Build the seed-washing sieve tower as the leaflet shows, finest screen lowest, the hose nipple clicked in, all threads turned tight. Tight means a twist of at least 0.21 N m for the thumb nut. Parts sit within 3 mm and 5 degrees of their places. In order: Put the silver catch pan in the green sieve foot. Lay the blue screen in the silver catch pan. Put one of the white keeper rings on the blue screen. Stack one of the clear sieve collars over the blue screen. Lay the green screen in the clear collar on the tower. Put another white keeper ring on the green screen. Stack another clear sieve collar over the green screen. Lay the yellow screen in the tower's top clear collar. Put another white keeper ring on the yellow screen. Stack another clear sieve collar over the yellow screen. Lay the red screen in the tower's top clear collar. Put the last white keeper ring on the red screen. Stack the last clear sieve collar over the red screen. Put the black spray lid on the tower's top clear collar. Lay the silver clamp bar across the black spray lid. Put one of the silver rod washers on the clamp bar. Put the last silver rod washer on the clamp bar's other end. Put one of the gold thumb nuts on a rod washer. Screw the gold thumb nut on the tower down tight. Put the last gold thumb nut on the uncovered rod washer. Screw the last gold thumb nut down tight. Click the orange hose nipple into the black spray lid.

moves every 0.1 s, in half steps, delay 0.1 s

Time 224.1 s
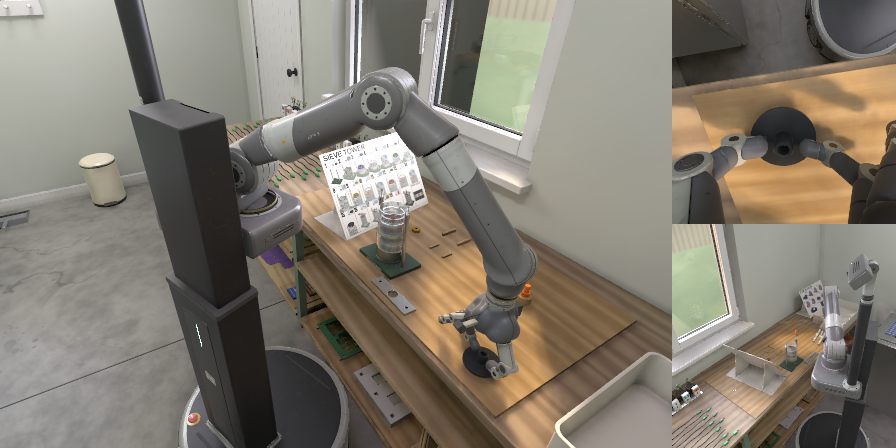C532 R585688402500600500468500595036t500469658i530624657m500529660r470625657e523550438

Rm500488500
Rt500508500m500495500
Rt500497499m500498498r500499501
Rt500499497i500495504m500492495r500495504
Rt500503495i500493506m500486492r500493506
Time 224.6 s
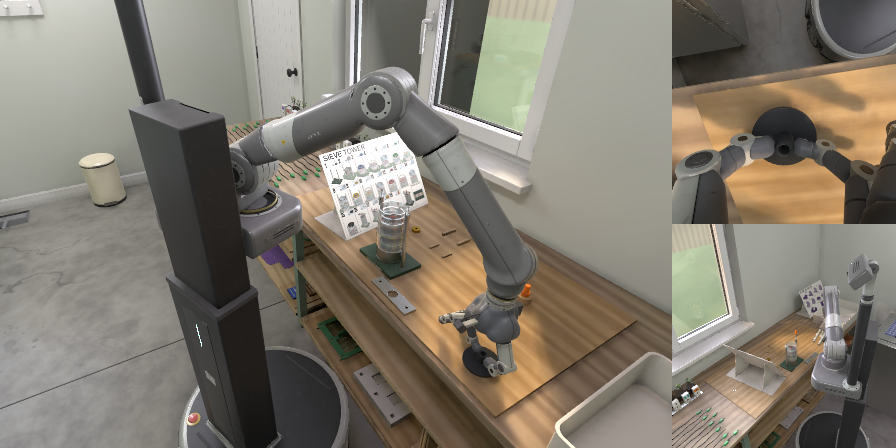C532 R585688402500600500468500595020t500477658i530624657m500520661r470625657e523550438

Rt500506496i500493506m500486493r500493506
Rt500509497i500492506m500487495r500492506
Ri500492506r500492506
Ri500492506r500492506
Ri500492505m500487494r500492505
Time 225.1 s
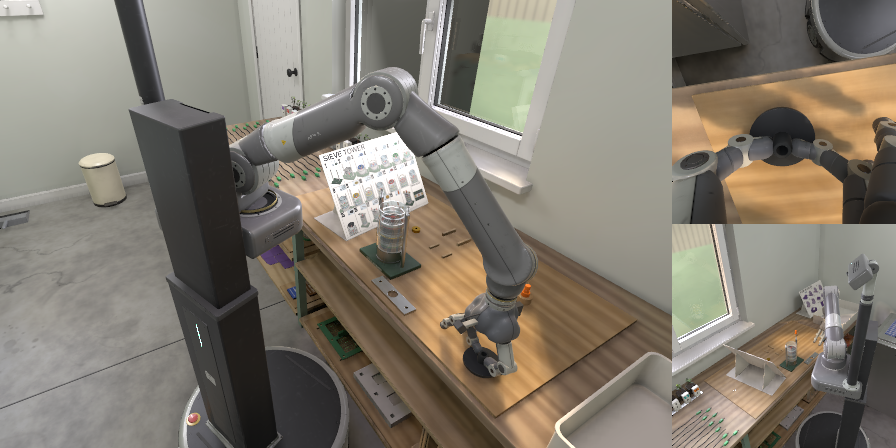C532 R585688402500600500468500595017t500477657i530613666m500517660r470613666e523550438

Ri500492505m500486493r500492505
R500492500i500492505r500492505
R498480501i500492505r500492505
R497458509i500492504r500493504
R491434523500502500500
